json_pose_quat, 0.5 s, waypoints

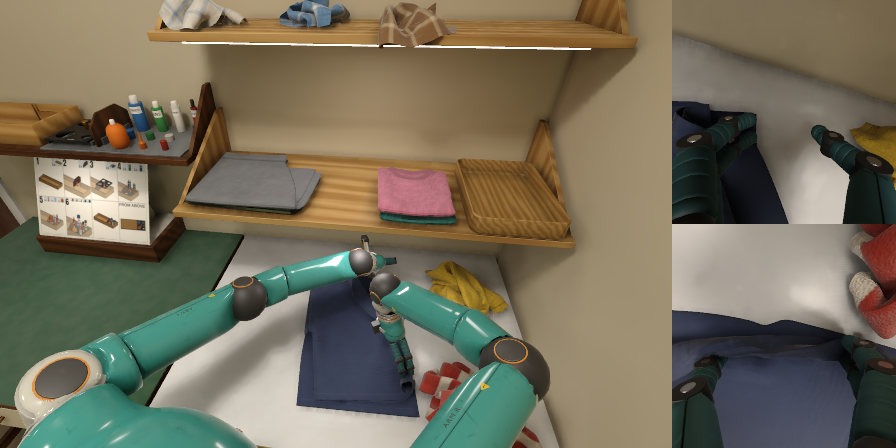R 558 -161 805, 10 -14 -99, -73 -68 3, 126, tips 0 -72 145, 12 71 147, -12 71 147. L 810 -26 835, 75 0 -67, 28 -91 31, 60, tips 0 39 145, 12 -38 147, -12 -38 147. Base. Camera 26 -250 1601, 72 34 -60, 42 -91 -1
{"right": {"position": [0.558, -0.161, 0.805], "rotation": [0.046, 0.914, -0.398, 0.072], "gripper": 0.126, "thumb": [0.000, -0.072, 0.145], "index": [0.012, 0.071, 0.147], "middle": [-0.012, 0.071, 0.147]}, "left": {"position": [0.810, -0.026, 0.835], "rotation": [0.086, 0.892, 0.194, 0.400], "gripper": 0.060, "thumb": [0.000, 0.039, 0.145], "index": [0.012, -0.038, 0.147], "middle": [-0.012, -0.038, 0.147]}, "base": [0.000, 0.000, 0.000]}

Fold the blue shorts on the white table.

{"right": {"position": [0.559, -0.161, 0.805], "rotation": [0.046, 0.914, -0.397, 0.073], "gripper": 0.125, "index": [0.012, 0.070, 0.146], "middle": [-0.012, 0.070, 0.147]}, "left": {"rotation": [0.087, 0.892, 0.194, 0.400], "gripper": 0.061, "index": [0.012, -0.039, 0.146]}}
